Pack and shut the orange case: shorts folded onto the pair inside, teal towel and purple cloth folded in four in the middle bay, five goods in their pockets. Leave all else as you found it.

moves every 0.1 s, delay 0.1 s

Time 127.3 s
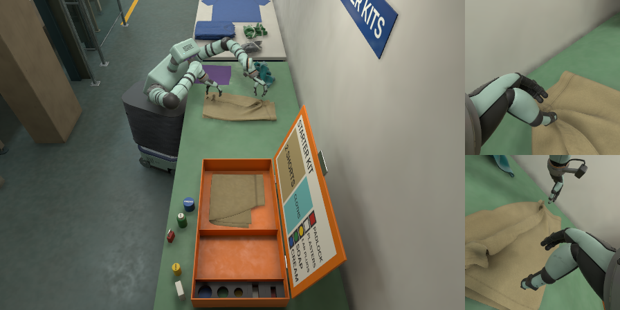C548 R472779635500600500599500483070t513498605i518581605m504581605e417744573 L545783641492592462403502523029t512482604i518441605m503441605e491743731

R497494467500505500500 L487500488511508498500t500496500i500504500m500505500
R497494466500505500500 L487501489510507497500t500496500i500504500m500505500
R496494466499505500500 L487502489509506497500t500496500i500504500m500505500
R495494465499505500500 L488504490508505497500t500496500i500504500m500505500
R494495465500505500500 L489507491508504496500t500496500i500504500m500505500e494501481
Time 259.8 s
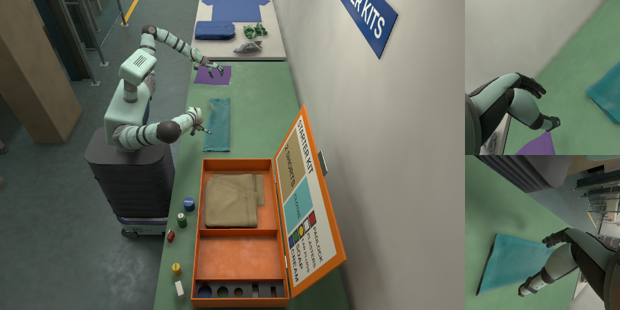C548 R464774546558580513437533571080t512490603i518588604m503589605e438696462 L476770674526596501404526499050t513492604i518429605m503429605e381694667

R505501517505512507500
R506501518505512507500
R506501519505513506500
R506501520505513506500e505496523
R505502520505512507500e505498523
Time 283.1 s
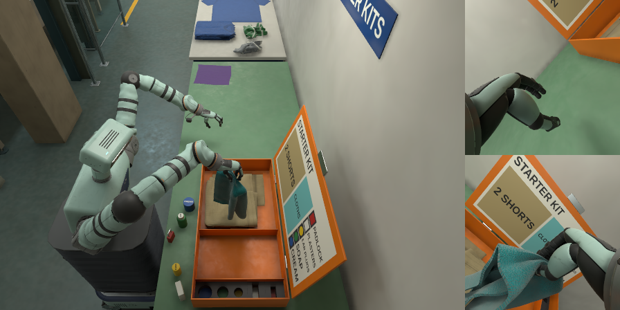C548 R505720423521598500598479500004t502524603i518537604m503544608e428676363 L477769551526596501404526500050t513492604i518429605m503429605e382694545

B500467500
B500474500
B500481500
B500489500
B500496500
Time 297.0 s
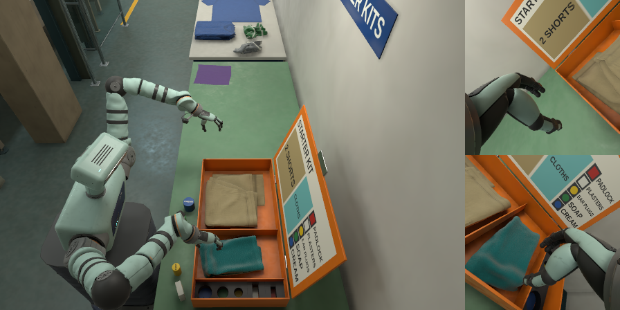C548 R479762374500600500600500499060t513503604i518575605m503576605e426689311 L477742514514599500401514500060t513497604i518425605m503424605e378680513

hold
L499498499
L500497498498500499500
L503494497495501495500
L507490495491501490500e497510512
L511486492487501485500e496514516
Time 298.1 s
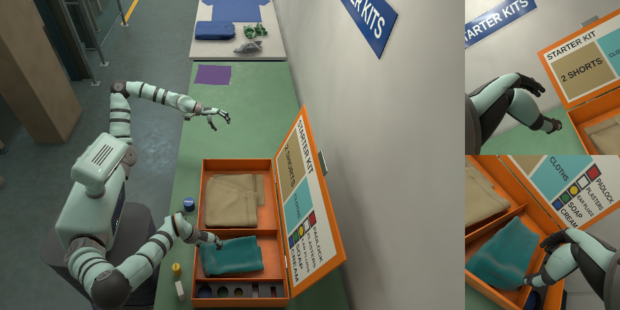C548 R479762374500600500600500499060t513503604i518575605m503576605e426689311 L490729508557574464418555483060t513497604i518425605m503424605e375694527

L527494489477487488500e528544524
R500499499 L527506480480487497500e538542518
L524518465485489506500e546537510
L519527447492493515500e554528501
L509533434499499522500e557519492
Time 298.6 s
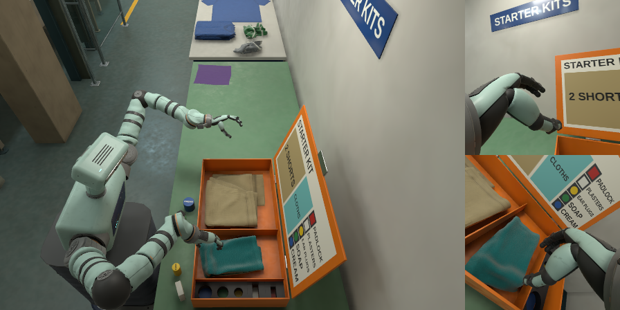C548 R479762374500600500600500499060t513503604i518575605m503576605e426689311 L506732496571555457431548446060t513497604i518425605m503424605e390716539

L495534425507506525500e555508484
L481532423515512527500e553500477
L471527430521516526500e548493472
L463522440524518523500e541488470
L461517453524519520500e533484470
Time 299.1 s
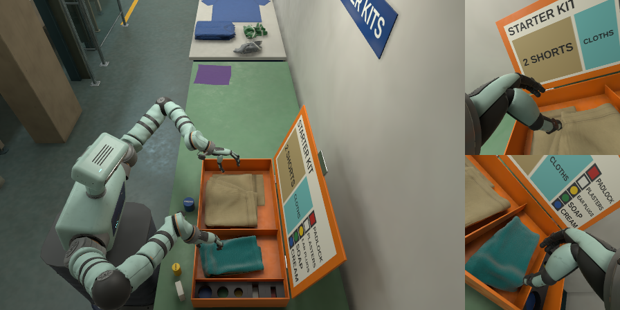C548 R479762374500600500600500499060t513503604i518575605m503576605e426689311 L497751457530590467407519469060t513497604i518425605m503424605e419719529

L464511467523517516500
L469507478520514512500
L477504487515511509500
L486501494509507505500
L494500498
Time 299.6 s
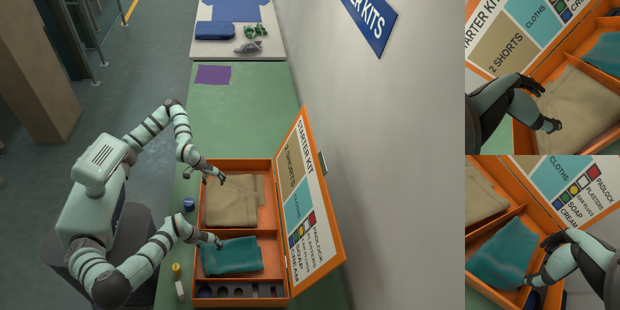C548 R479762374500600500600500499060t513503604i518575605m503576605e426689311 L480757444501600499400501499060t513497604i518425605m503424605e432711516

L498499500500500501500
L499498500500500501500
hold
hold
B500501500
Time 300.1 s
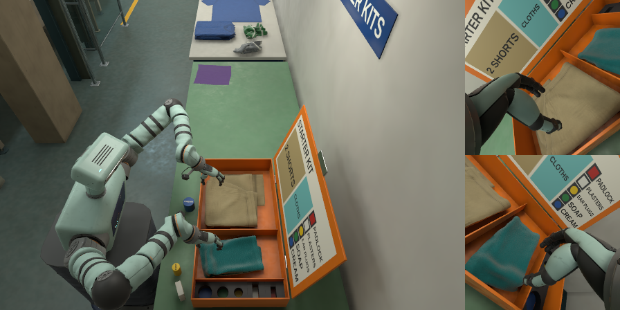C548 R479762374500600500600500499060t513503604i518575605m503576605e426689311 L480757444500600500400500501060t513497604i518425605m503424605e433710515

B500505500
B499509500
B499512500
B499516500
B499520500
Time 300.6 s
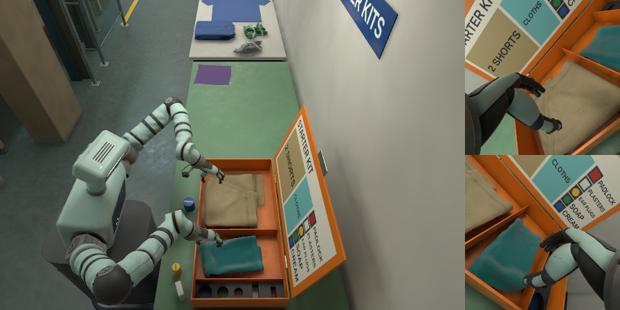C548 R479762378500600500600500499060t513503604i518575605m503576605e426689315 L479757448500600500400500501060t513497604i518425605m503424605e433711519

B499523500
B499527500
B498531500
B498534500
B498537500
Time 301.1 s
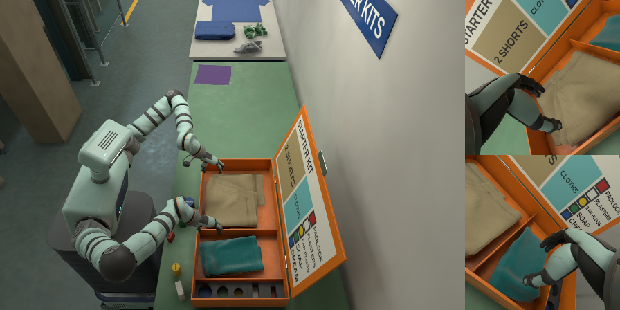C548 R478763392500600500600500499060t513503604i518575605m503576605e425689329 L479757463500600500400500501060t513497604i518425605m503424605e432711533

B498540500
B497544500
B497547501
B497549501
B497552500
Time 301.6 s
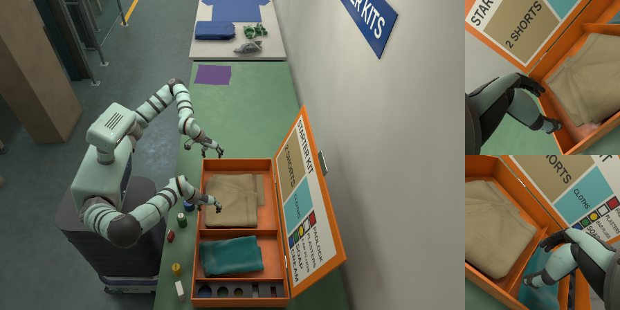C548 R477762414500600500600500499060t513503604i518575605m503576605e424689352 L477757484500600500400500500060t513497604i518425605m503424605e431711556

B497555500
B497558500
B496560500
B496562500
B496564500
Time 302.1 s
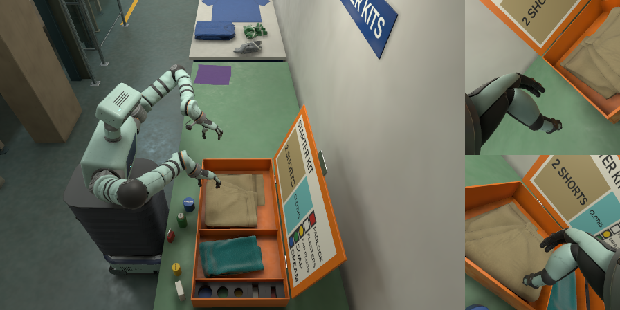C548 R475762449500600500600500499060t513503604i518575605m503576605e422689383 L475757519500600500400500500060t513497604i518425605m503424605e429711587

B496566500
B496567500
B496569500
B496570501
B496571501
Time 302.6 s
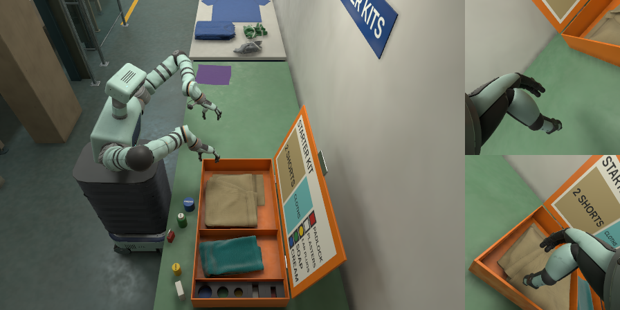C548 R473762487500600500600500499060t513503604i518575605m503576605e420689420 L473757557500600500400500500060t513497604i518425605m503424605e427711624

B496572500
B496573500
B496574500
B496574500
B496574500
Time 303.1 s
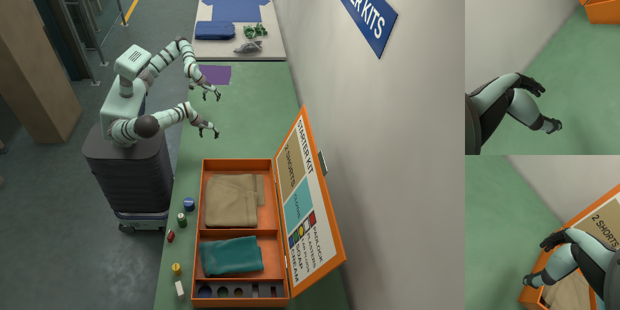C548 R471762523500600500600500499060t513503604i518575605m503576605e418689461 L471757594500600500400500500060t513497604i518425605m503424605e424711665

B495574500
B495573500
B496573501
B496573501
B496572500
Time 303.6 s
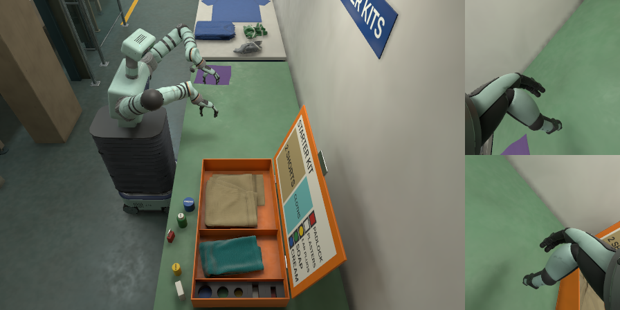C548 R468762569500600500600500500060t513503604i518575605m503576605e415689502 L468757639500600500400500500060t513497604i518425605m503424605e422710707

L499499500 B496571500
B496569500
B496568500
B496567500
B496565500
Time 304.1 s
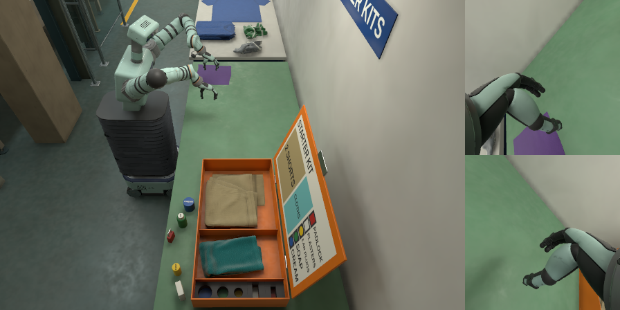C548 R466762608500600500600500500060t513503604i518575605m503576605e413689542 L466757678500600500400500500060t513497604i518425605m503424605e419711746

B496563500
B497561500
B497559500
B497556500
B497553500
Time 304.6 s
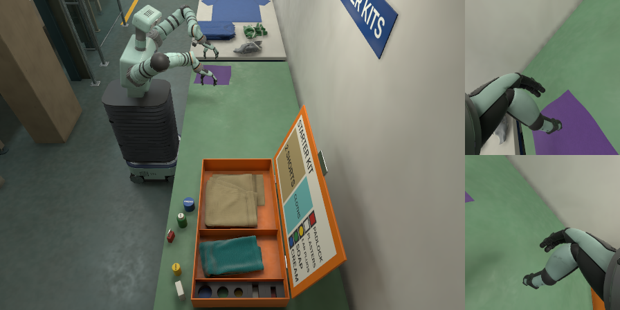C548 R464762643500600500600500500060t513503604i518575605m503576605e411689577 L464757713500600500400500500060t513497604i518425605m503424605e417711781

B497551501
B497549500
B497545500
B497542500
B498539500
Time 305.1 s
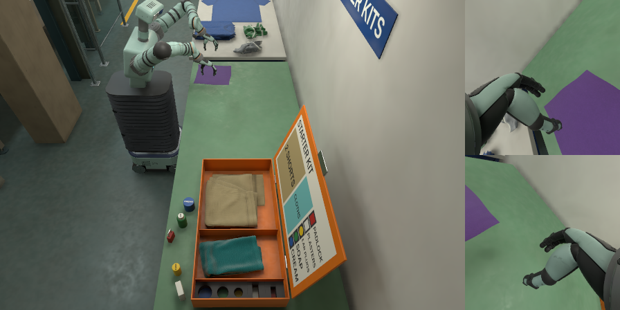C548 R463762670500600500600500500060t513503604i518575605m503576605e409689605 L462757741500600500400500500060t513497604i518425605m503424605e416711809

B498536500
B498532500
B498529500
B499525500
B499521500
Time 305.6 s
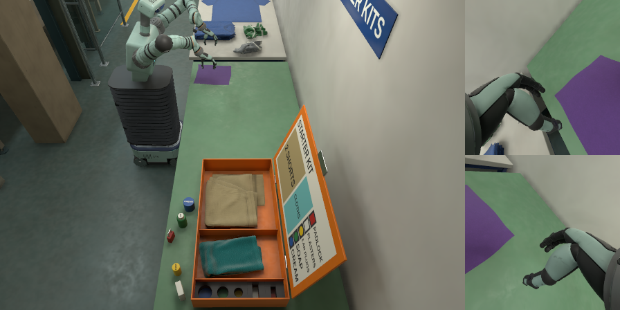C548 R461762687500600500600500500060t513503604i518575605m503576605e408689624 L461757758500600500400500500060t513497604i518425605m503424605e414711828

B499518500
B499515500
B499511500
B500506500
hold
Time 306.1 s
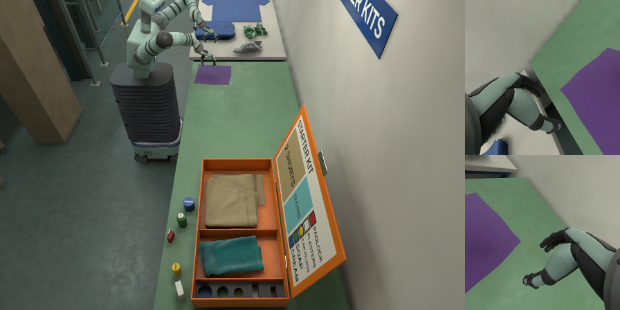C548 R461762697500600500600500500060t513503604i518575605m503576605e408689634 L461757767500600500400500500060t513497604i518425605m503424605e414711838

hold
hold
hold
hold
hold
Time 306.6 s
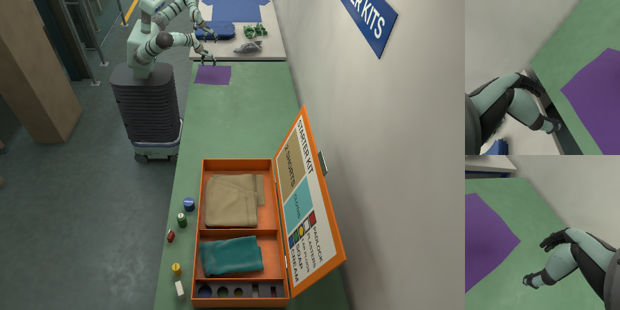C548 R461762697500600500600500500060t513503604i518575605m503576605e408689634 L461757767500600500400500500060t513497604i518425605m503424605e414711838

hold
hold
R500507505t500504500i500499500m500498500 L501510498t500496500i500501500m500502500
R500516510500501500500t500506500i500498500 L503521497500501500500t500494500i500502500m500501500
R501522513500502500500t501520499i500489500m500494500 L505528497500502500500t501480499i500512500m500506500
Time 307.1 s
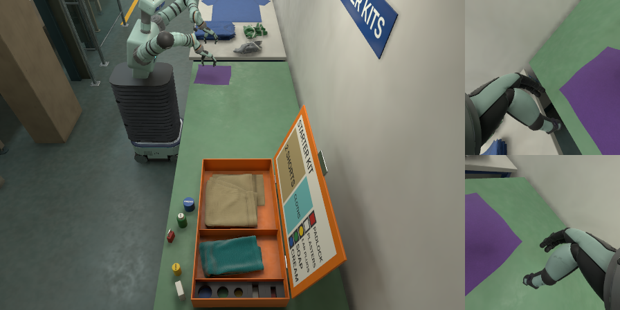C548 R461765698500600500600500499058t513504604i518575605m503575605e409689635 L461761766500600500400500500058t513496604i518425605m503425605e415712838

R501525514500502500500t500503500i500499500m500499500 L505532497500502500500t500497500i500501500m500501500
R500528513500502500500t500498500i500499500m500498500 L504535496500502499500t500503500i500501500m500502500
R500530511 L503536496500502499500
R500532510501502500500 L502536497500502500500
R500533508 L502536498500502500500t500502500
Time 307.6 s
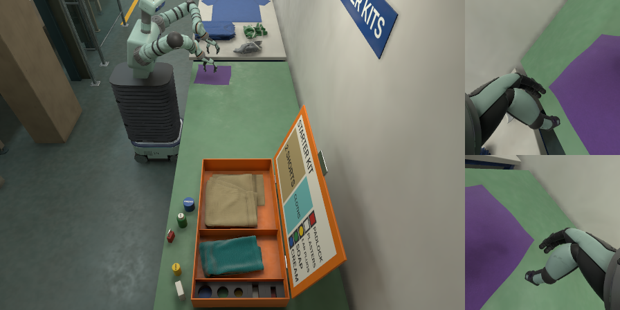C548 R462781705500600500600500496050t513509604i518571605m503572605e420695645 L464780765500600501400500504051t513492604i518429606m503428605e420722837

R500532506500501499500 L502535498
R500531505 L501533498
R499528504e514521513 L500529499
R499524502e511517509 L500524499
R499513500 L499513500
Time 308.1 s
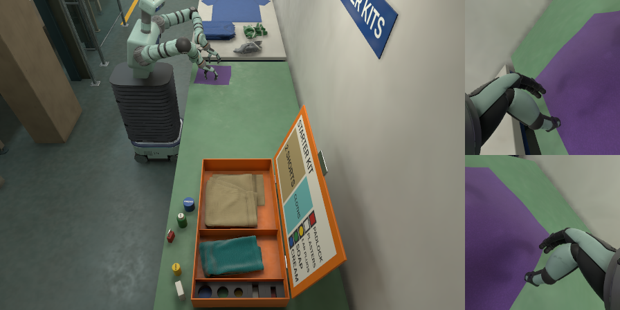C548 R463799709500600500600500494051t513508604i518571605m503571605e429706653 L466799764500600501400500506052t513493604i518429606m503428605e423735835

R499504500
hold
hold
L499499499
R499501499 L499502499
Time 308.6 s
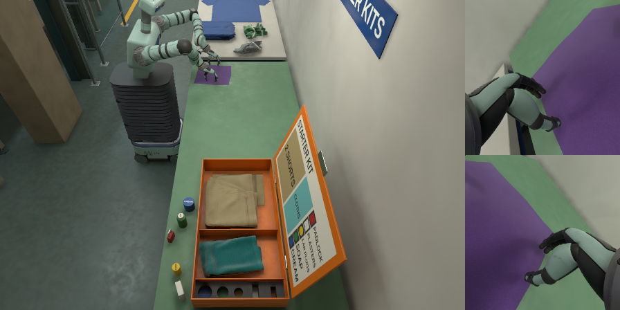C548 R463801709500600500600500494051t513508604i518571605m503571605e431709654 L466801764500600500400500506052t513493604i518429606m503428605e423737835

R499504499 L499504500
R499506500 L499505500
R499505500 L499506500
R499504500 L499504500
R499502500 L499502500
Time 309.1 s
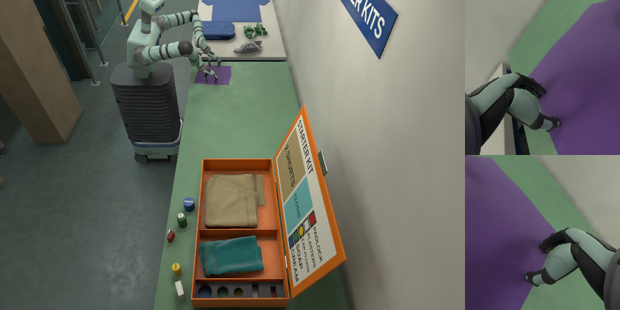C548 R463804709500600500600500494051t513508604i518571605m503571605e431711654 L466805764500600501400500506052t513493604i518429606m503428605e423740835

R499501500 L499502500
Rm500500501
R499502499
Rt500499501
R499501500 Li500499500
Rt500498501
Rt500498500m500501501 L499501500m500501501
Lt500500501
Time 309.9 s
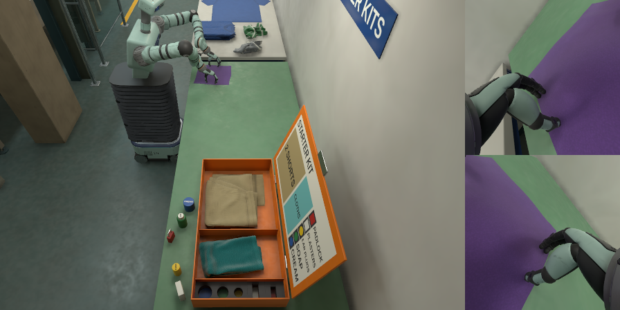C548 R463805709500600500600500494051t513508605i518571605m503571605e432712655 L466805764501600500400501506052t513493604i518429605m503428605e423740835

R499501499
Rt500498500
hold
Rm500501500
Rt500498499 Lt500496500i500504500m500503500
Lt500487498i500509499m500505499
Rt500500499i500498500m500498500 Lt501477496i499516498m500509498
Rt500505500i500495500m500495500 Lt503462489i499524495m500515497
Rt500506500 Lt504461484i499527492m500518496
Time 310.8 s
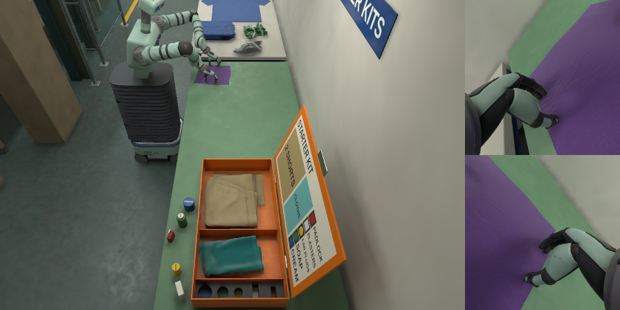C548 R463805709501600500600499494052t513506604i518571605m504571605e432712654 L466805764500600501400500506037t513484604i518436605m504433604e423740835

Rt500507501i500495500 Lt504471485i500523491m500517496
Ri500495500m500495500 Lt502482490i500518493m500513497
Rt500505500i500495500 L499500499t502481489i499519492m500509498
Ri500495500m500495500 Li498521491m501508498
Rt500504500i500495500m500496500 Lt503479487i501522490m501508498
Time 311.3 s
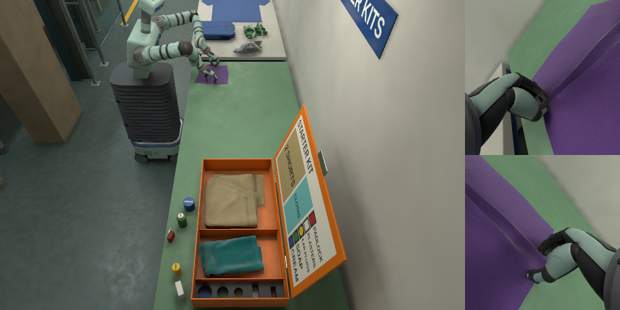C548 R462805709500600500600500494041t513512605i518565605m504565605e432711654 L466805764500600500400500506000t515461598i517450603m503451601e423740834

R500502500t500504500i500495500m500496500 Lt503478486i499523489m501509497
Rt500504500i500495500m500496500 L499502500t503477486i500524489m500510497
Rt500505500i500494500m500496500 Lt503476485i500524488m500510496
Rt500505500i500494500m500496500 Lt503475485i499525488m500510496
R499501499t500505500i500494500m500496500 L499502500t503474484i499526487m501509496
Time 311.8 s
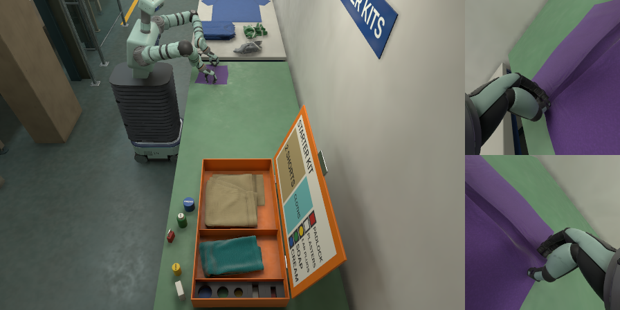C548 R462805709501600500600499494029t513516604i518558605m504559605e432712654 L466805764500600500400500506000t515461599i517451604m503455603e423740835

Rt500505500i500494500m500496500
Rt500505500i500494500m500496500 Lt503473483i499527486m501507497
R500502500t500505500i500494500m500496500 L499502500t503473482i498528486
Rt500505500i500494500m500496501 Li498528485
Rt500505500i500494500m500496501 L500502499t503472481i498529484m500507496
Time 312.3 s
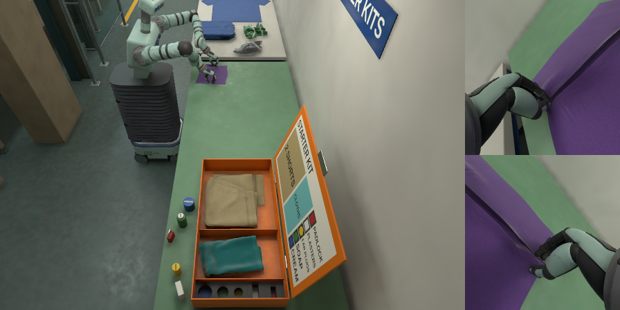C548 R462805709501600500600499494017t513522605i518550606m504553605e432712654 L466805764500600500400500506000t516461600i518450605m504460601e423740835

R500501499t500506500i500494500m500495500
Rt500506500i500494499m500495500 L499501500i498529484
Rt500506500i500494498m500495500 Lt502471480
Rt500506500i500495498m500495500 Lm499504498
Rt500506500m500495500 L499502500
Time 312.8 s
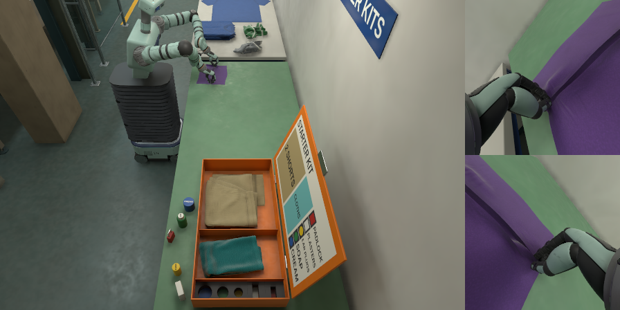C548 R463805709500600500600500494002t513528605i518541605m504546605e432712654 L466805764500600500400500506000t517461601i518451605m505463600e423740835

Rt500502499m500495500
Rm500494499
Rt502520492i498491496m500494496 Lm500504498
Rt504535483i497481490m501491493
Rt507545472i496474484m501487491 Li498530484
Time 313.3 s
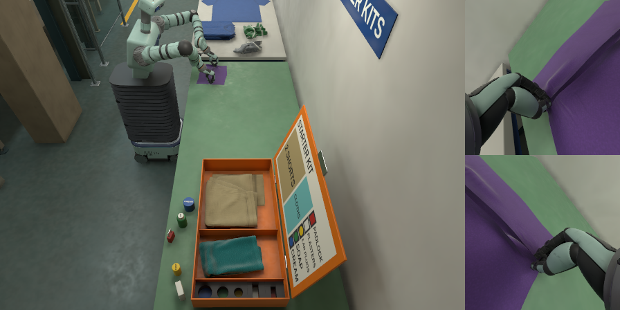C548 R463805709500600500600500494000t513528605i518541605m503540605e432712654 L466805764500600500400500506000t517461601i518451605m504464600e423740835

Ri497474483 Lt502471480
Rm502489493 L499501500
R499502500m502488492 L499502500t502470480i498531483
Lm501503498
R499501500 L499502500t503469479
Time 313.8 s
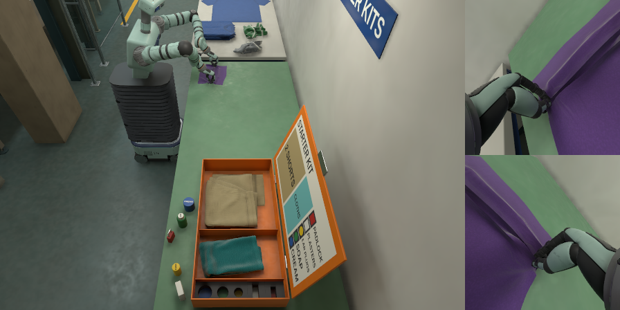C548 R463805709500600500600500494000t513532605i518542605m504540604e432712654 L466805764500600500400500506000t516461601i518451606m504466600e423740835

Ri496472482 Li498532482
hold
L499502500m500503499
R500502500
Lt503469478
Lm500503498
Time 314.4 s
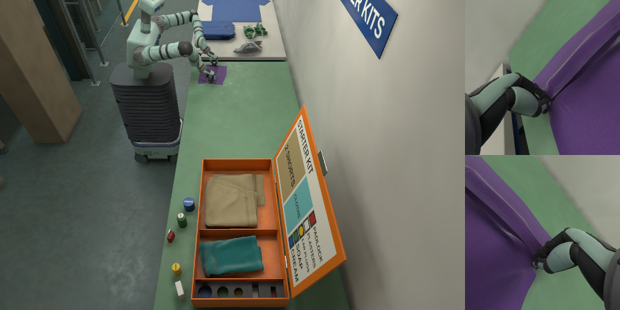C548 R463805709501600500600499494000t513532605i518542605m503540604e432712654 L466804764500600500400500506000t516460601i518450606m504467600e423740835

R499501500
Li497534481
Lt504475481
R499502500 L499502500
L499501500
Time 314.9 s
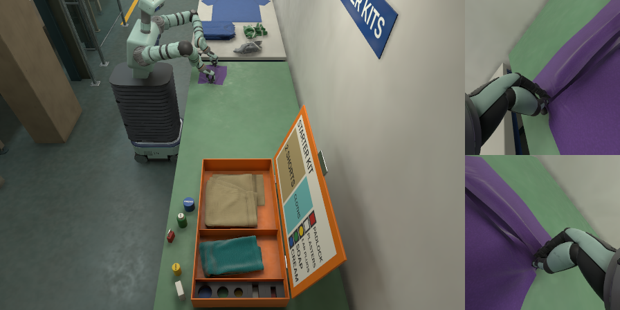C548 R462805709501600500600499494000t513532605i518542605m503540604e432712654 L466804764500600500400500506000t515454599i519449607m504469598e423740835

hold
L500501500t506477483i496530482
R499501499
L499501501t506480485i496524485
Li498518488
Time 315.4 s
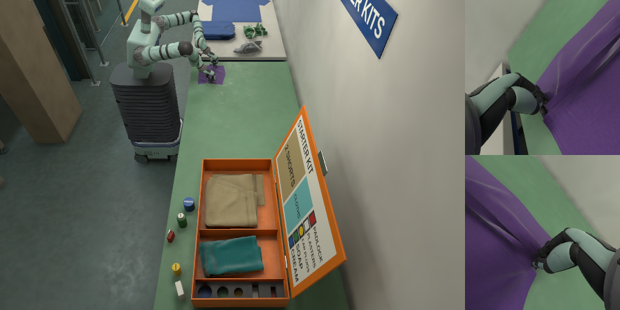C548 R463805709500600500600500494000t513532605i518542605m503540604e432712654 L466805764500600500400500506000t512449597i517464602m504469598e423740834

R499502499 L499500500
L499501500
hold
hold
R499498499 L499496500
R499493499 L499492500
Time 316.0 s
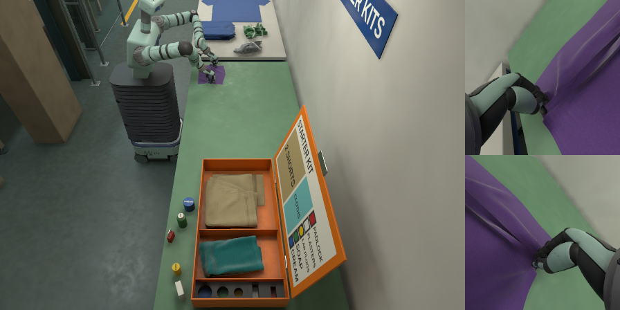C548 R462805709500600500600500494000t513532605i518542605m503540604e432712654 L466805764500600500400500506000t512449597i517464602m504469598e423741835

R500488500 L500487500
R499486499 L499485500499501500500
R498486499 L498485500m500502500
R499486500500500501500 L499485500
R499490500 L500488500
